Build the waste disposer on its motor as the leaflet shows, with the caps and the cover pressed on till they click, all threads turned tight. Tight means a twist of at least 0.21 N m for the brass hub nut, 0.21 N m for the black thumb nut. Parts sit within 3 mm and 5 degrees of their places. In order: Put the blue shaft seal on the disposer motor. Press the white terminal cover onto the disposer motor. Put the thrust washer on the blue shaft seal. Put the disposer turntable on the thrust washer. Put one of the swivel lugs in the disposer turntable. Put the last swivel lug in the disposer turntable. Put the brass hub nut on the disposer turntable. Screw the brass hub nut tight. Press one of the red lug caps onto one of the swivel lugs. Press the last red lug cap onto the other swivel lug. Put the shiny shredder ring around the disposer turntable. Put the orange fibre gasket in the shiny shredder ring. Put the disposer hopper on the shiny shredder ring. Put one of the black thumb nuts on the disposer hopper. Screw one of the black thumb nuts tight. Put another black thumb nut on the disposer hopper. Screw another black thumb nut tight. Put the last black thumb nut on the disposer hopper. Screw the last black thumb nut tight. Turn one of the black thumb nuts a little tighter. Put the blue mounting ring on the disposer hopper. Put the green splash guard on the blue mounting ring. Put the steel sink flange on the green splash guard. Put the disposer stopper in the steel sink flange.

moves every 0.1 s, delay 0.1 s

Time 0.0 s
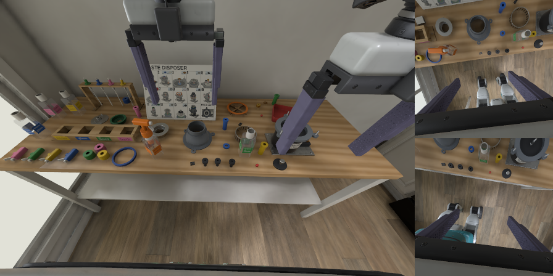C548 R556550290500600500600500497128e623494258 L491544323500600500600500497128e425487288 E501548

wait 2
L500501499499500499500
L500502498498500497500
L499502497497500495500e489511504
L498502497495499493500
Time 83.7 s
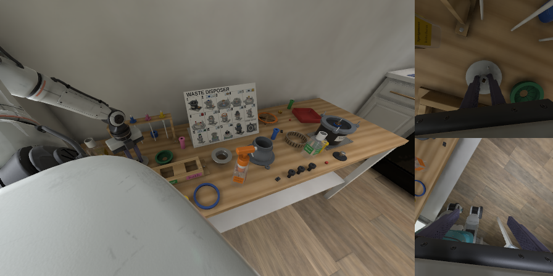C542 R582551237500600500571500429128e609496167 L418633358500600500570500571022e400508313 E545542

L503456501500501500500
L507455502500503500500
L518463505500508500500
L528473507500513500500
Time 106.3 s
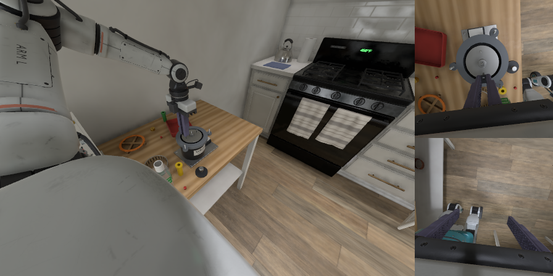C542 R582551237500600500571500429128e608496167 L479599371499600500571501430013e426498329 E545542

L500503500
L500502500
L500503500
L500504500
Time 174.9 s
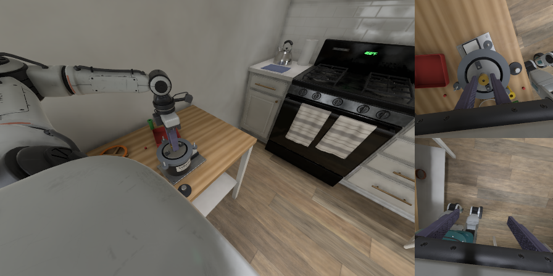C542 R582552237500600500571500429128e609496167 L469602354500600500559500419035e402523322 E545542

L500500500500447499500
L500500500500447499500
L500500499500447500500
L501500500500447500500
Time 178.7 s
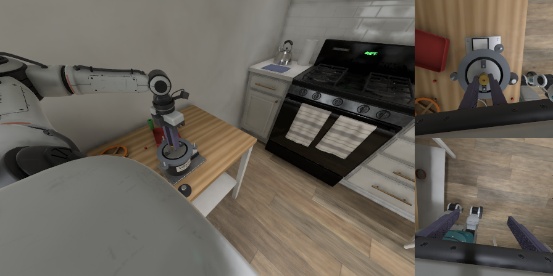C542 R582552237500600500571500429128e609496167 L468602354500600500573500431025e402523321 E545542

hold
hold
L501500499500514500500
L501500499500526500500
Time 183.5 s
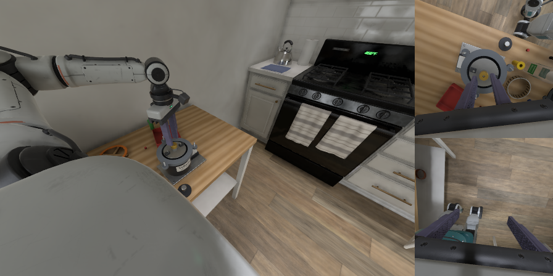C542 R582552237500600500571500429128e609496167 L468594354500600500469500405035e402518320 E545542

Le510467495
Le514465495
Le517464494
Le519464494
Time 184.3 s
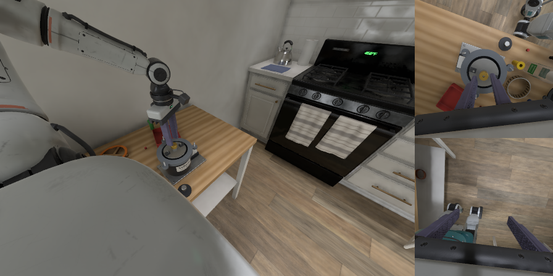C542 R582552237500600500571500429128e609496167 L469594354500600500469500405035e416489316 E545542

hold
hold
hold
hold
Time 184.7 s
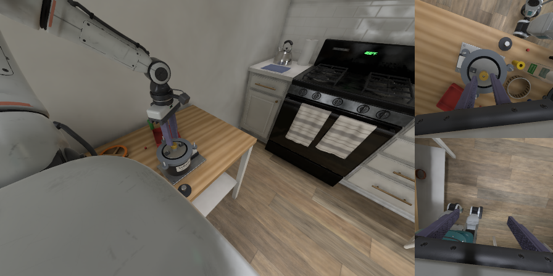C542 R582552237500600500571500429128e609496167 L469594354500600500469500405035e422483315 E545542

hold
L498494501500498500495
L494490504500495500500e492501494
L485492509500487500500e487504494
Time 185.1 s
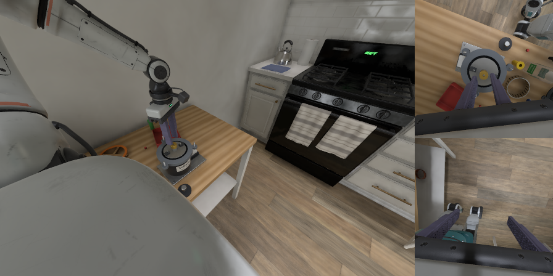C542 R582552237500600500571500429128e608496167 L468592355500600500471500404035e422483314 E545542

L476497515500478500500
L469502519500472500500
L465506521500469500500
L464508522500467500500e501501502
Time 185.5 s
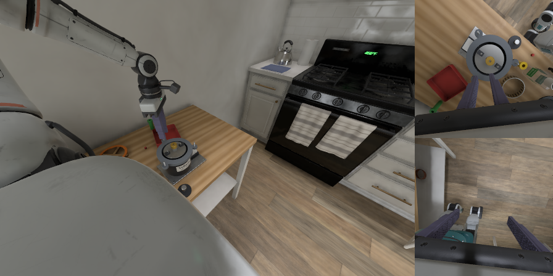C542 R582552237500600500571500429128e609496167 L457592362500600500506500400030e417484312 E545542

L463508523500467501500e503501505
L463508523500468501500e502504506
L464508522500468501500e501507507
L464508522500467501500e500509509
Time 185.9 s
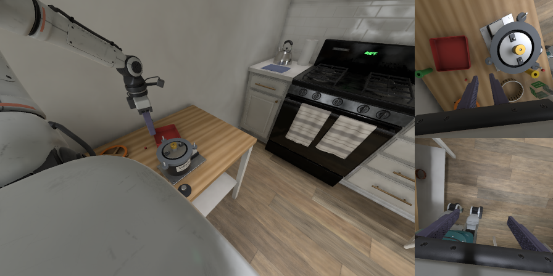C542 R582552237500600500571500429128e609496167 L442595371500600500549499413030e417486314 E545542

L464508523501467500500e500509510
L465509522501468500500e499512511
L466511521500470501500e493519510
L473519517500476501500e491523511
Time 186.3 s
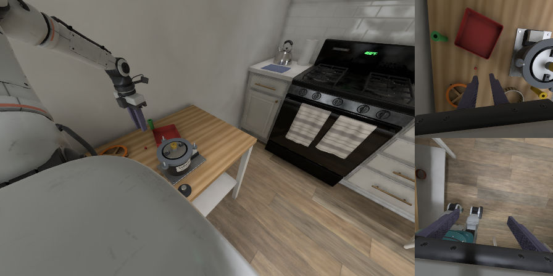C542 R582552237500600500571500429128e609496167 L427599381501600500585499447030e416491318 E545542

L481528512501483500500e495522512
L490538506501491500500
L497542502
L500535501
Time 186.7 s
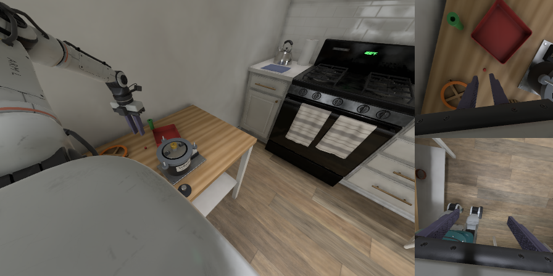C542 R582552237500600500571500429128e608496167 L418613386501600500596499473030e413502323 E545542

L501523500
L500511500
hold
hold
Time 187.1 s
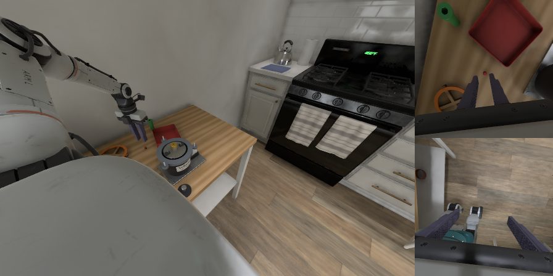C542 R582552237500600500571500429128e609496167 L418622386500600500596500473030e412509326 E545542

hold
hold
hold
L501499500
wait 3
L500506499
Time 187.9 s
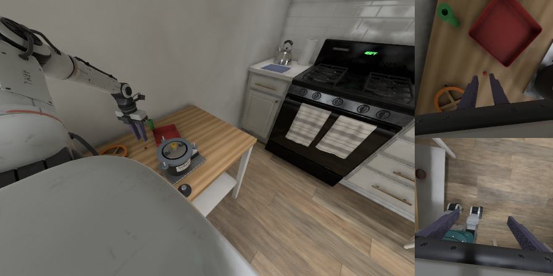C542 R582552237500600500571500429128e608496167 L418622386500600500596500472030e412509326 E545542

L500512498
L501520497e502510506
L501525497500499501500
L500526497
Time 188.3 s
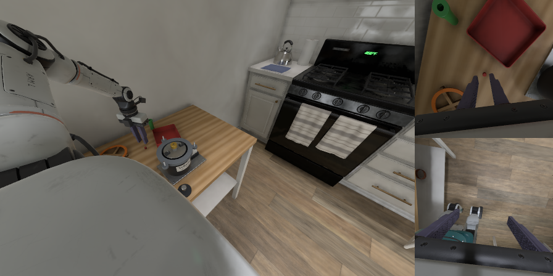C542 R582552237500600500571500429128e609496167 L418627386500600500596500472030e412511327 E545542

L500523499
L500516499
L500508500
hold
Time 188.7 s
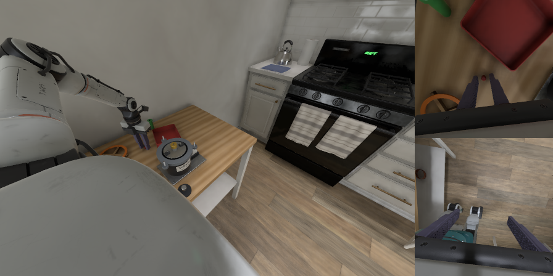C542 R582552237500600500571500429128e609496167 L418636384499600500596501473030e412518329 E545542

hold
L500500500
hold
L500500500500500500470
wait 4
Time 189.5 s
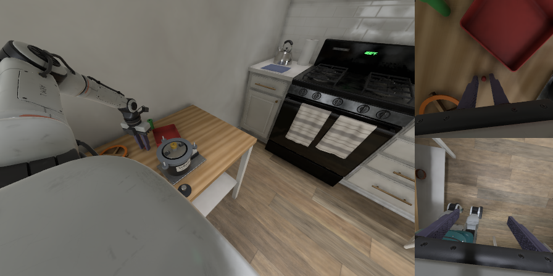C542 R582552237500600500571500429128e609496167 L418637385499600500596501473026e411519329 E545542

hold
hold
L500496500
L500489500
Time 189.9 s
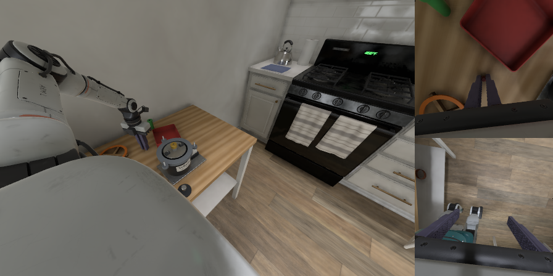C542 R582552237500600500571500429128e609496167 L418637385499600500596501473011e411519329 E545542

L501476500
L501465500
L500456500e505468491
L500451499e506467489
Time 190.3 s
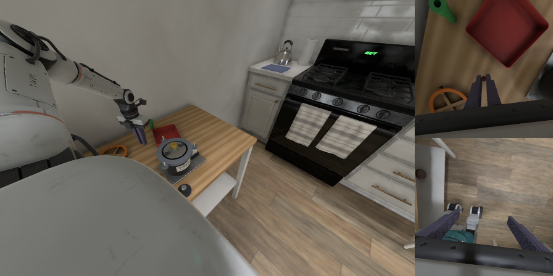C542 R582552237500600500571500429128e609496167 L418625385499600501596501473011e412511327 E545542

L501449499e505469486
L504452498499501500500e504473486
L515462493499504500500e506475488
L527473488499508500500e509477489
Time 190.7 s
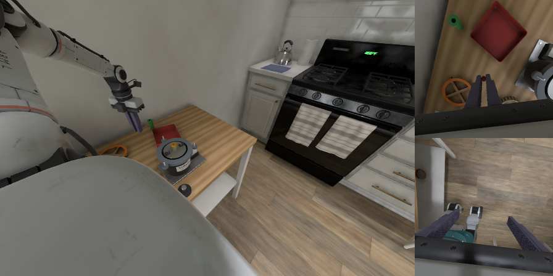C542 R582552237500600500571500429128e609497167 L420603384499600500596501472011e415497321 E545542

L538483484499510500500e511480491
L545489481499512499500e506486492
L547491481500513499500e502491493
L546490481500513500500
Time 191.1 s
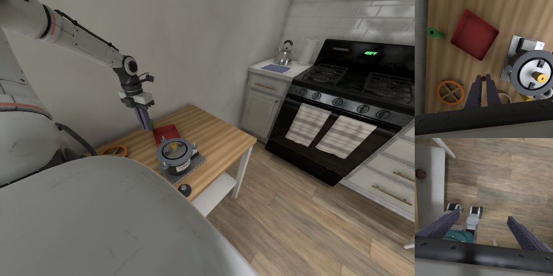C542 R582552237500600500571500429128e608496167 L437596376499600500590501456011e419488317 E545542

L547490480500512500500e504494497
L547490480499512499500e502498499
L547490480499513499500e505498502
L545492480500512499500e503502505
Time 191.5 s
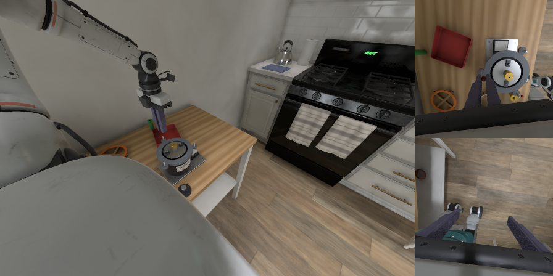C542 R582552237500600500571500429128e609496167 L458591368499600500580501440011e421485315 E545542

L539500483500510499500e504505509
L530510488499508499500
L517520493499505499500
L507525498
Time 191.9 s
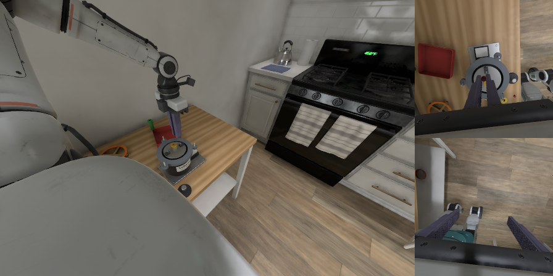C542 R582552237500600500571500429128e609496167 L473593361499600500570501429011e424486319 E545542

L502519500
L500511500
L499505500
hold
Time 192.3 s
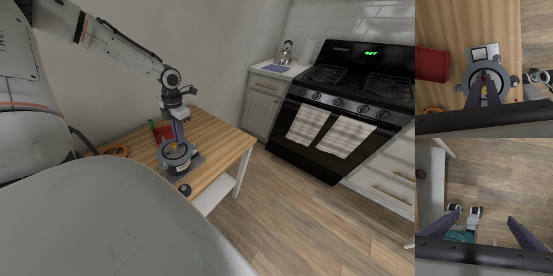C542 R582552237500600500571500429128e609496167 L474600361500600500570500429011e426489323 E545542

L500500500
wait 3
L500501500
L500502500
L500503500501500500500
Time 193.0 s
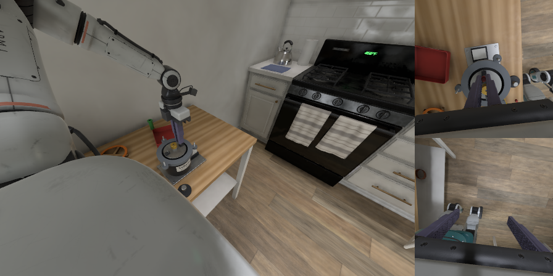C542 R582552237500600500571500429128e609496167 L474601361500600500570500429011e426489323 E545542

L500504500
L500505499
L500506500
L500506501e505500502
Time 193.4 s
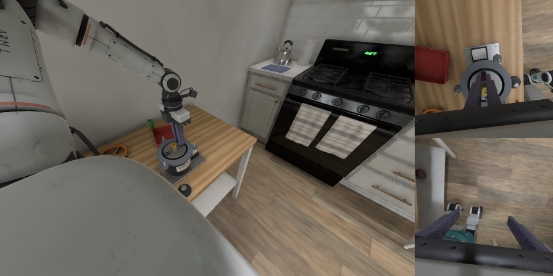C542 R582552237500600500571500429128e609496167 L474603360499600501570501429011e427490324 E545542

L500506501e505500502
L499507501
hold
hold
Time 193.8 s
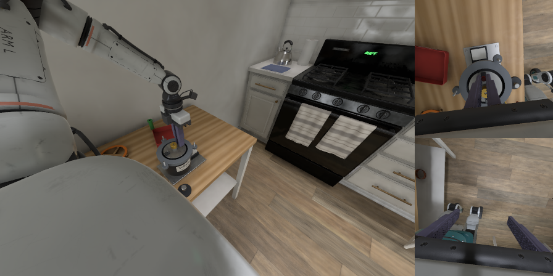C542 R582552237500600500571500429128e608496167 L474604360500600500570501429011e428490325 E545542

hold
hold
L500501502500500500510
hold
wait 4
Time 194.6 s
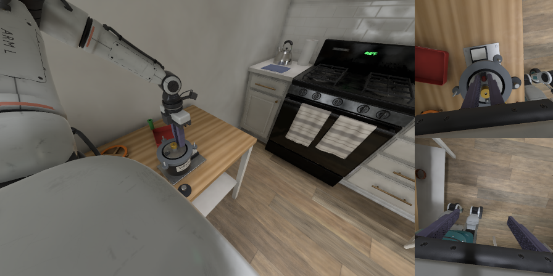C542 R582552237500600500571500429128e609496167 L474605361500600500570500429021e428490325 E545542

L500499500
L500497500
L500495500
L500493499
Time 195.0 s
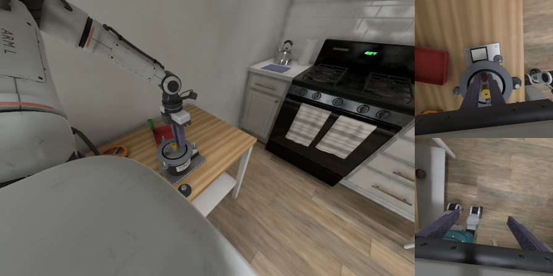C542 R582552237500600500571500429128e609496167 L474604361500600500570501429021e428490325 E545542

L500491499
L501492499
L501495500
hold
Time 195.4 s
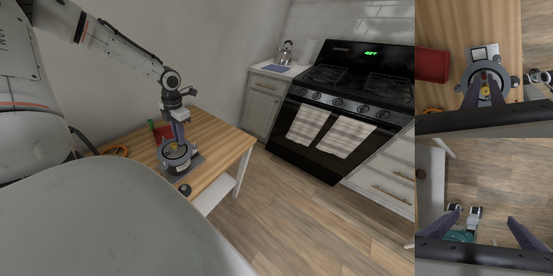C542 R582552237500600500571500429128e609496167 L474601360500600501570501429021e427489323 E545542

L500500500
hold
hold
hold
L500500500500500500478
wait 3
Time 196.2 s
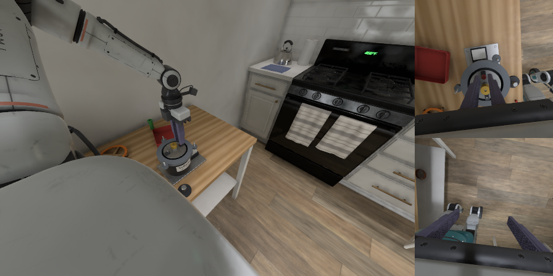C542 R582552237500600500571500429128e609496167 L474600360500600500570501429021e427488323 E545542

hold
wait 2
L500501500
L500503500
L500505500
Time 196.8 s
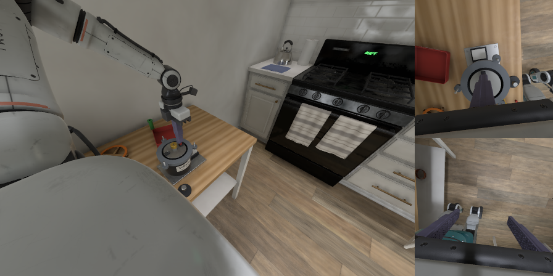C542 R582552237500600500571500429128e609496167 L474600360500600501570501429000e427488323 E545542

L500507500
L500508500
L500510500
L500513500
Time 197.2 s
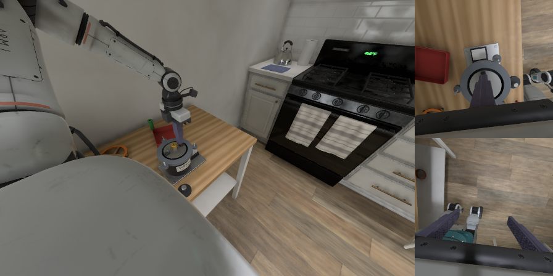C542 R582552237500600500571500429128e609496168 L474602361500600501570501428000e427489324 E545542

L500516500
hold
L500514500
L500509500
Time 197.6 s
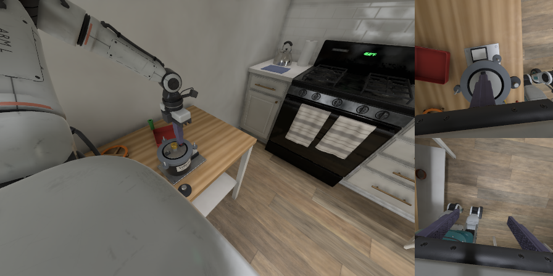C542 R582552237500600500571500429128e609497168 L474602361499600502570502428000e427490325 E545542

L500503500
L500499500
L500497500e501497498
L500497500
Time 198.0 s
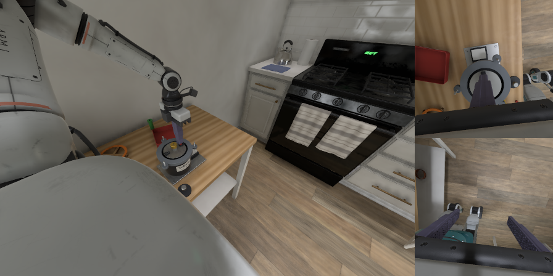C542 R582552237500600500571500429128e609496167 L474601360500600500570501429000e426489323 E545542

hold
hold
L500500500
L500499500500500500530
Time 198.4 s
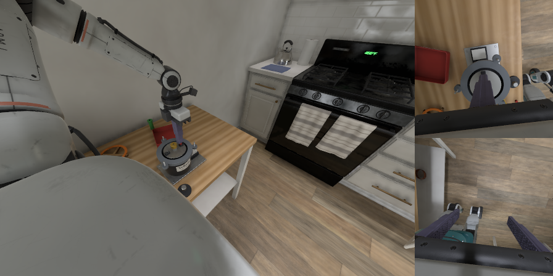C542 R582552237500600500571500429128e609496167 L474601360500600500570500429000e427488323 E545542

L500496500
L501492500
L502485498500502500500
L504479495500506500500
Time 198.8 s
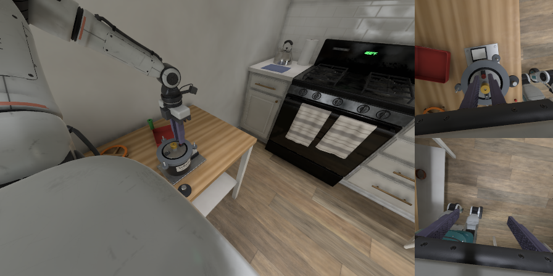C542 R582552237500600500571500429128e609496167 L474598360500600500570500428030e426488322 E545542

L508481487500514500500
L513488479500522500500e498495494
L516495475500527500500e501497498
L518498473500530500500e501500501
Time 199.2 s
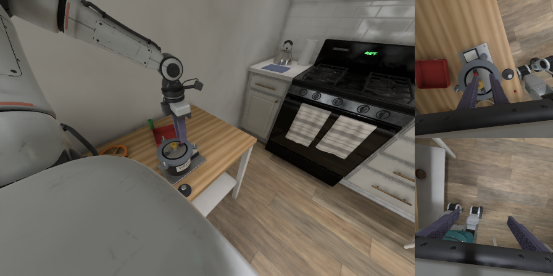C542 R582552237500600500571500429128e609496167 L479591353500600501549501413030e424486319 E545542

L518500471499531500500e502502503
L518500471499531500500
L518499472500530500500
L517499474500528500500
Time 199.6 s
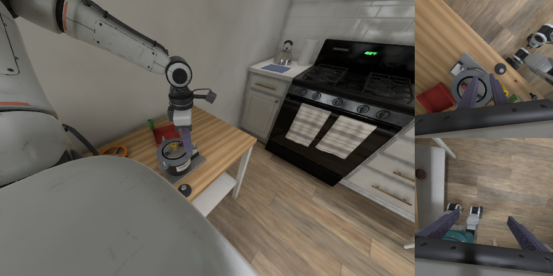C542 R582552237500600500571500429128e609496167 L487591341500600501503501400030e425486319 E545542

L513500480500522500500
L508501487499514500500
L504500494499506500500
hold
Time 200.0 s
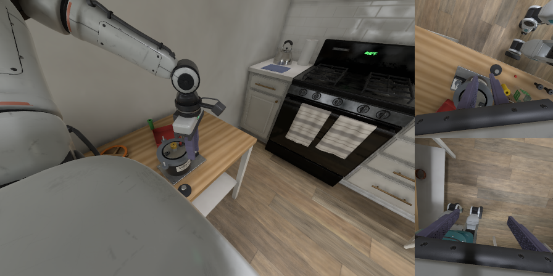C542 R582552237500600500571500429128e609496167 L492591333499600501475500403030e428486321 E545542

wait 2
B497500500
B486500499
B471500499
B457500499
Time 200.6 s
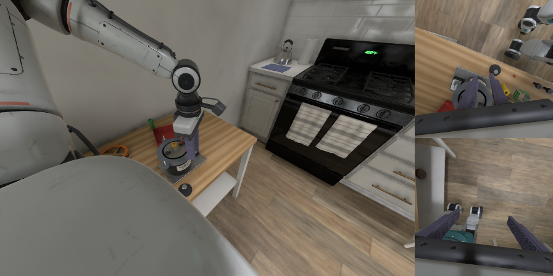C543 R582552237500600500571500429128e608496167 L492591333499600500475500403030e427486321 E545542

B447500498
B444500498
B446500498
B452500498
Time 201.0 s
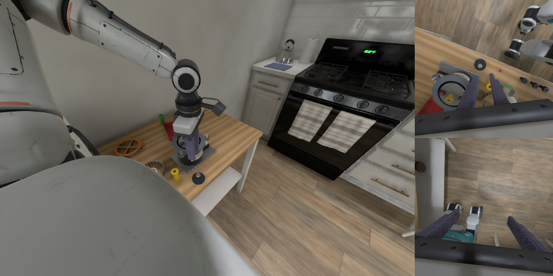C542 R582552237500600500571500429128e609496167 L492591333500600500475500403030e428486322 E545542

B463500499
B477500500
hold
hold
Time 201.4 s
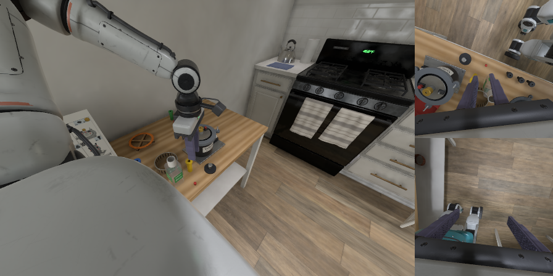C542 R583552237500600500571500429128e609497168 L492591333500600501475501403030e428486322 E545542

hold
hold
hold
hold
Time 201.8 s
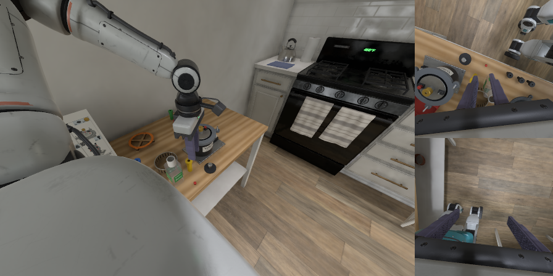C542 R582552237500600500571500429128e608496167 L492591333500600500475500403030e428486321 E545542

hold
L498509498
L497519495500501500500
L497533495
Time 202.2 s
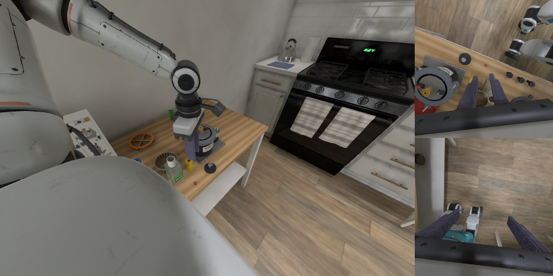C542 R582552237500600500571500429128e609496167 L491592333499600500475500403030e428487322 E545542

L497544496
L498549497
L499547499500500499500e527515520
L500537500e523513516
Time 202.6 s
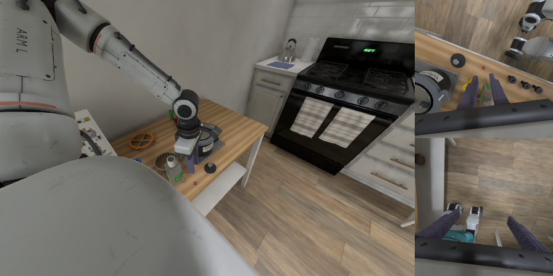C542 R582552237500600500571500429128e609496167 L490610331499600500474500403030e436491330 E545542

L500524500
L500511500
L500503500
hold
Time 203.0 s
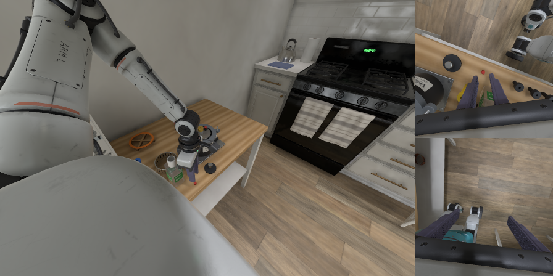C542 R582552237500600500571500429128e609496167 L490622331500600500474500403030e443496335 E545542

hold
L500505501
L500511501e500512506
L501519501e500520510
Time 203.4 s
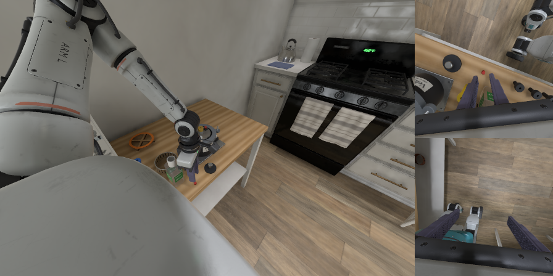C542 R582552237500600500571500429128e609497167 L490623331500600500474500403030e444497335 E545542

L500524501e507521511
L500525501e510518510
L500522500
L500515500
